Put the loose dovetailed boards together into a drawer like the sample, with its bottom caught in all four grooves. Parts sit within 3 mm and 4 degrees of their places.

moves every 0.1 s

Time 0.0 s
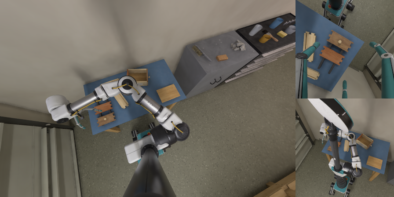C569 R386695286500600500407500462175t500404700i583548700m417548700e475623311

R501499499
B501502504
B503506515
B506513531
B509520545
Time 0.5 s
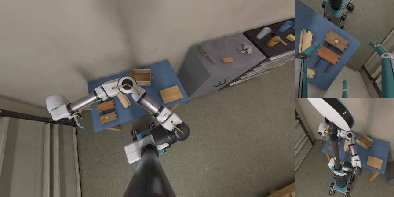C570 R384695285499600499407499462175t500404700i583548700m417548700e474623311

B511525557
B512529566
B513531571
B513531573
B513530571
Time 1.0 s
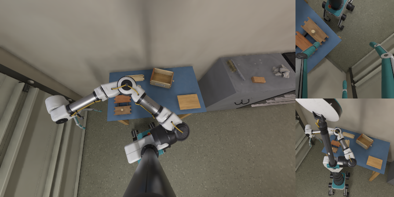C570 R385696285500600500407500462175t500404700i583548700m417548700e478624311

B512528566
B511524557
B508519546
B506513531
B503506516
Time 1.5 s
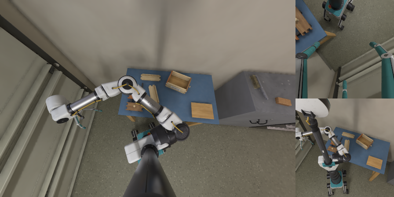C569 R387696286500600500407500462175t500404700i583548700m417548700e478623312

hold
hold
hold
hold
hold
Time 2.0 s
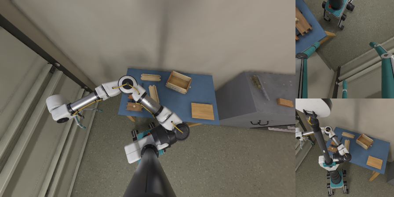C570 R386695286500600500407500462175t500404700i583548700m417548700e475623312

hold
hold
hold
hold
R501497499e499505502
R501492499e499506503
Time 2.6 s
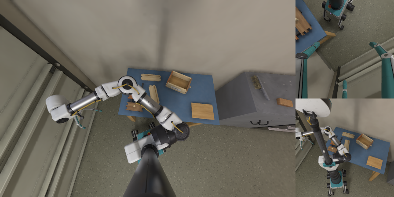C569 R386695286500600500407500462175t500404700i583548700m417548700e475624312

R501485499e499500502
R501478499e500488499
R501471499e501479497
R501468499e501477497
R501467500e501477498
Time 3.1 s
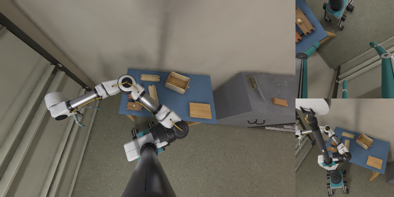C569 R384694290500600500407500462175t500404700i583548700m417548700e473627315

R501467500e500477498
R501469500e500476498
R501469499e501474498
R501468499501500501500e501472498
R501469498e501473498
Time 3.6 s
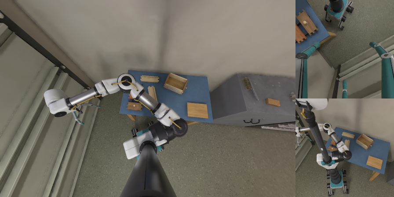C569 R383693293499600500407499462175t500404700i583548700m417548700e472629318

R501473498e501475498
R501476499e500477499
R501474499e500475499
R501471499e500473499
R501470498e500472499
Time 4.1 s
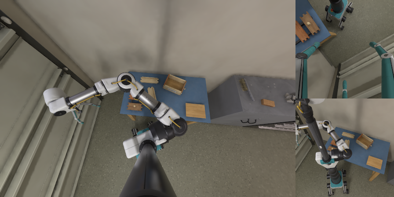C569 R382692294499600500407499462175t500404700i583548700m417548700e472628319

R501470498e500472499
R501471499501500500500e500473499
R501472499e500473499
R501473499e500474500
R501475499e500474500
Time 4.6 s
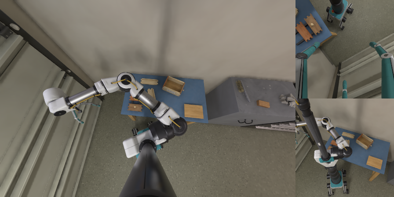C569 R382692295499600501407500462175t500404700i583548700m417548700e471628319

R501479499e500476501
R501485499
hold
hold
hold
R506499504497502502500t500502500i499499500m501499500
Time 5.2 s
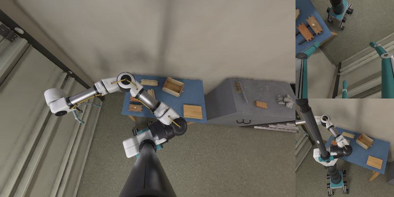C569 R382693295499600501407500462175t500404700i583548700m417548700e471627319

R514500510494504504500t500507500i494497500m506497500
R526504523488507508500t500512500i490494500m510494500
R538507534483511510500t500511500i490495500m510495500
R551512547478515512500t500511500i491495500m509495500e583531574
R561517556475518512500t500503500i499500500m501500500
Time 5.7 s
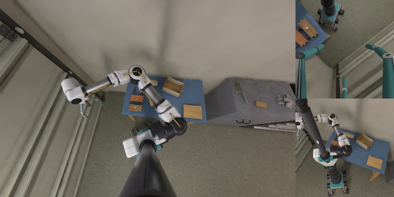C569 R392696304488598486405485474149t500420700i570541700m430541700e489633338

R566522561474520509500t500508501i490494502m510494502
R568527561474521506500t500501500i499499500m501499500
R566530561477521502500t500503499i498499499m502499499e591546532
R563534560480521498500t500501499i500500498m500500498e583539520
R560535559483521495500e572530511
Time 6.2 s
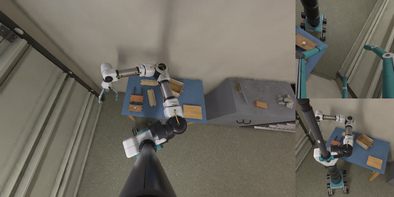C570 R415706327472587460404473510138t500425699i566538700m435538700e527652356

R558537558485521493500t500512501i486492501m514492501e562527505
R557539558487521491500t500501500i499499500m501499500e554523501
R556540557489521489500t500497500e545517499
R556542557491521488500
R555543557494522486500
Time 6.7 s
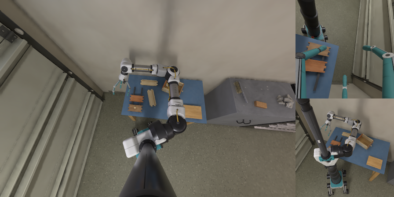C570 R438722350468583453410489541133t500427700i563536699m437536699e549661357

R554543556496522486500i501501500m499501500
R553544555497523485500
R553545555499523485500e521506496
R552546554500524484500
R551546554502524484500
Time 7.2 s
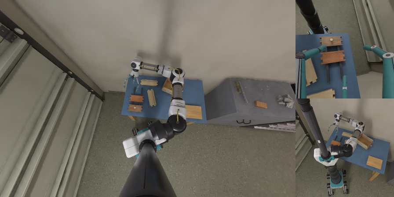C570 R460741374471586459427508568135t500426700i564537699m436537699e559665356

R551547554504525484500
R550548553505525484500
R550548553506525484500e501509498
R549549552508526484500
R548549552509526484500
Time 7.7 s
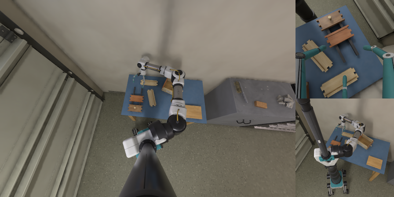C570 R481761397479594472458517589135t500426700i564537699m436537699e560669355

R547550552511527484500
R547551551512527484500
R544551548512526486500e482519499
R539551543512523487500
R532546536511519489500
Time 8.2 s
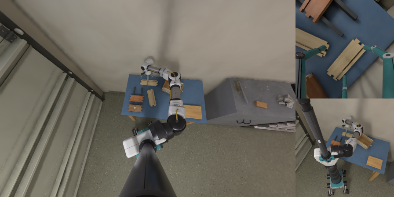C570 R500783419492599491496509600135t500426700i564537699m436537699e555676354

R524540527509514492500
R515530516506509495500
R508521508504505497500
R503511502
hold
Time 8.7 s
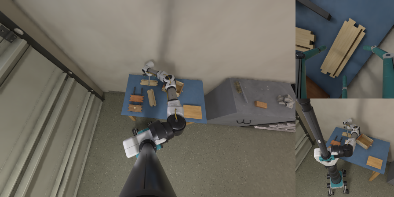C570 R507795427499600499510501600135t500426700i564537699m436537699e547683353

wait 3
R499498498
hold
R499500498
R498504498
R498510498
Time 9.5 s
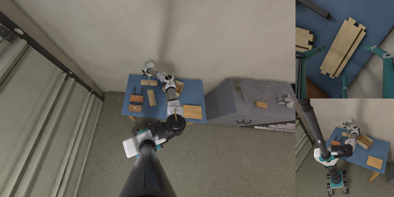C570 R507797427500600500510500600135t500426700i564537699m436537699e546684353

R497517498
R497520497
R497518497
R499511497
R500505497
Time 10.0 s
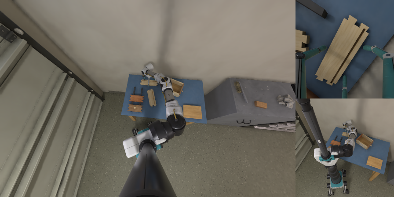C570 R506804427500600500510500600135t500426700i564537699m436537699e539689351

R500501497
hold
hold
hold
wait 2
Rt500504500i495497500m505497500
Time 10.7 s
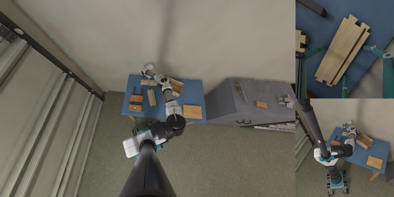C570 R506805427500600500510500600135t500426700i564537699m436537699e539690350

hold
Rt500504500i495497500m505497500
Rt500504500i495497500m505497500
Rt500504500i495497500m505497500
Rt500504500i495497500m505497500
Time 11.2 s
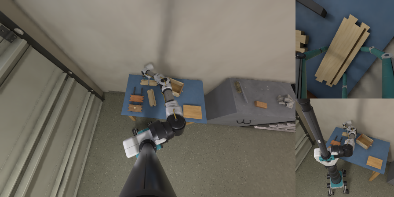C570 R506805427500600500510500600117t500433700i555532699m445532699e539690350

Rt500504500i495497500m505497500
Rt500499500i495497500m505497500
Ri495497500m505497500
Ri495497500m505497500
Ri495497500m505497500
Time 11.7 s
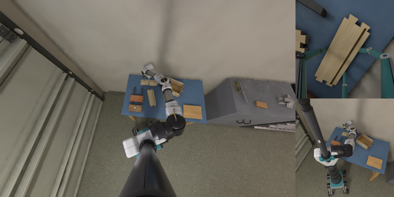C570 R506805427500600500510500600107t500432700i548528699m452528699e539690350

Ri496497500m504497500
Ri501500500m504497500
Rm504497500
Rm504497500
Rm504497500
Rt500505500i494496500m505496500
Rt500514500i483490498m515490498
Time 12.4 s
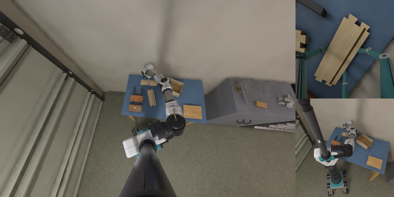C570 R506805427500600500510500600100t500433699i545526699m458526699e539690350

Rt500523500i474485497m524484496
Rt500525500i478484497m523483496
R500496497t500531498i484482496m519480495
R500492497t500528499i490481497m512479496
R500485498i491480497m510477496
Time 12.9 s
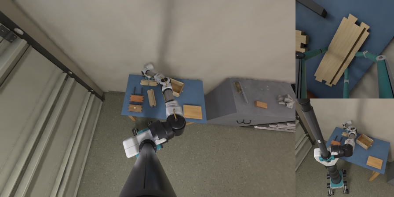C570 R506804427500600500510500600084t500434699i531525699m470525698e539690350

R500477498i492478497m509476496
R502469495500501502500e527479507
R504461489501502504500i494479497m508476496e547472507
R508457480502504509500e570467502
R513458466503506513500i495480497m506476496
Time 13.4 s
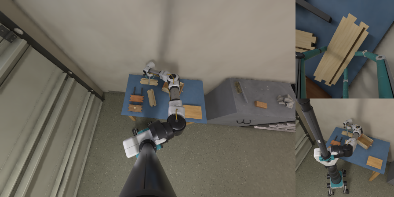C570 R508791424495600502512499599084t500432699i532522699m470522699e555680353

R519461454504508518500i496480497m505476496
R524464440505510522500i497479497
R529467429506512524500
R533471420505511524500e605484436
R536476415504510522500e594481429
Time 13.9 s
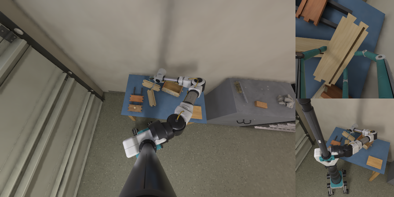C570 R516778401467594513527496596084t500430699i532521699m469521698e597671338

R537482413503508518500e580479427
R539488413502506514500
R540493414i481487495m519486495
R542498415
R542504417499499500500
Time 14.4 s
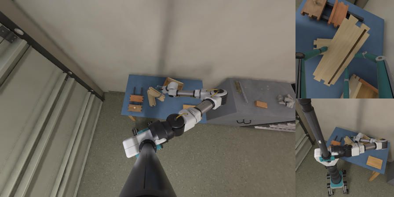C570 R531775368455587519534498594078t500433699i526525698m475523698e624663310

R543508419498498497500i488480496m512482496
R544513421497496493500i492479497m509481496
R545516423497495490500
R545519425496493487500i492479496m508480496e511482468
R545522426495492484500
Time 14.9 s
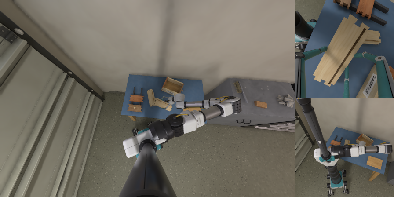C570 R550781337465593513528497596078t500432699i526523698m476522698e632653293

R545525427494491482500i493479496m507480496
R545528429494491480500
R543529435494491480500
R538530442494491480500i494478497m506480497
R530530453495492483500
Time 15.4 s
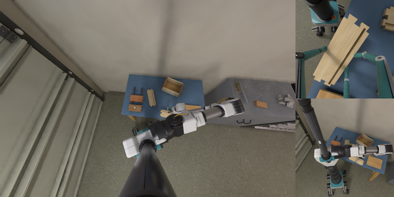C569 R570794310490599503515499599078t500432699i527523698m476522698e633652290

R522529465496494487500
R514525478497496492500t500530499i494478496m504480497
R507520488
R503515494i495478496m503480497
R500510498
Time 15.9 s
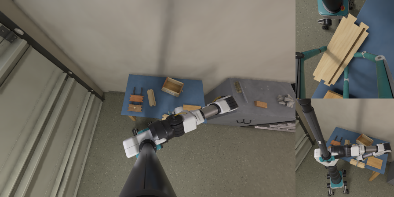C569 R575803303499600500511500599078t500430698i527522698m476521698e631659297

Ri496479497m502481497
hold
Ri497478497
Rm501480497
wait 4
R498498498
Ri497480498m500480498
hold
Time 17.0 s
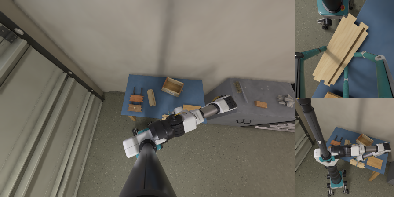C569 R575804303499600500511500599078t500430698i528521698m475520698e631660298

hold
R499498499t500530500i495483497m503484498
Rt500514501i498493499m502493499
R499499499t500499500i501500500m499500500
R499499499m499500500
Rt500499500i502500500m498500500
Rt500499500i503500500m497500500
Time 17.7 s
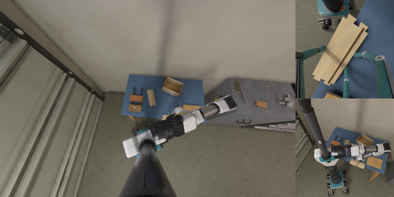C569 R575804303499600500511500599083t500427698i528523698m474522698e631660298

Rt500498500i504501500m496501500
Rt500493501i516505501m484506501
Rt500490501i527511501m474510501
Rt500487501i529513501m470513501
Rt500492500m479510500
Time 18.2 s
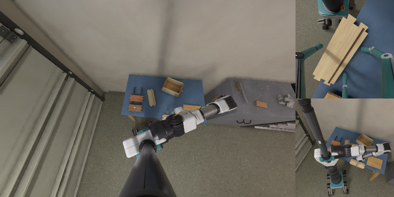C569 R575804303499600500511501599137t500412699i560535700m442534700e631660298

Rt500498500
Rt500503500
Rt500504500m499500500
Rt500504500
Rt500504500
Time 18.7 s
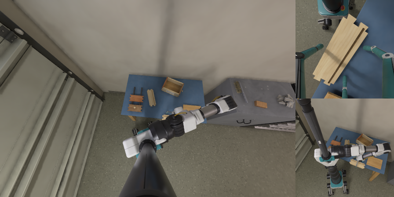C569 R575804303499600500511501599141t500417699i563537700m436537699e631660298

Rt500504500
Rt500504500
Rt500504500
Rt500504500
Rt500504500
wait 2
R499495499
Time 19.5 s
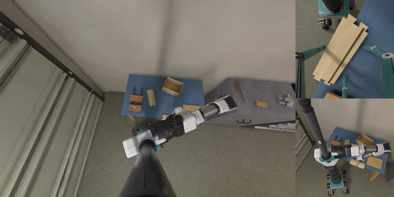C569 R575804303499600500511501599135t500425699i563537700m436537699e631660298

R499489499
R499478499
R499466499
R500464499
R499472499e504476486
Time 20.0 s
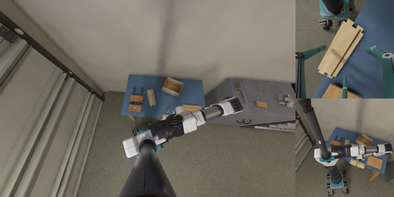C569 R575794303499600500511500599135t500426699i563537700m436537699e633653292

R499482499
R499488499500500499500
R499490500
R500490499
R499490499
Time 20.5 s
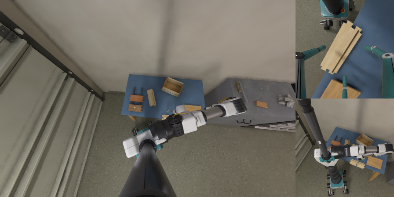C569 R575789303500600500511500599135t500426699i563537700m436537699e633648290

R499490499
R501490500e499487500
R502490500e496482508
R501490500e493479516
R499491499e490479522
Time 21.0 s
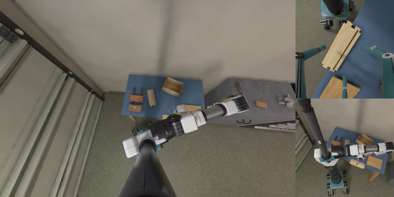C569 R576786303500600500511500599135t500426699i563537700m436537699e633644291

R501490501501501499500e488475526
R504489502501502499500e483472530
R503489501e479471535
R497491499500500500500e476475540
R492494496499498501500e477483537
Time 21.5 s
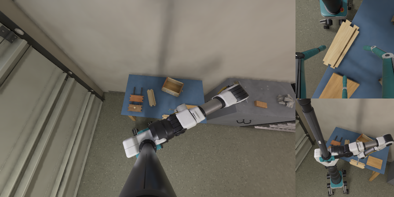C569 R577782304501600501512499599135t500426699i563537700m436537699e626634303

R491497496e484491526
Re492496512
hold
hold
hold
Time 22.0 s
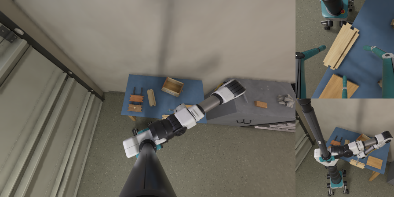C569 R575781303500600500511500599135t500426699i563537700m436537699e622632310

B500501499
B500505492
B499512479
R498499497500500500500 B498521464
B498530451
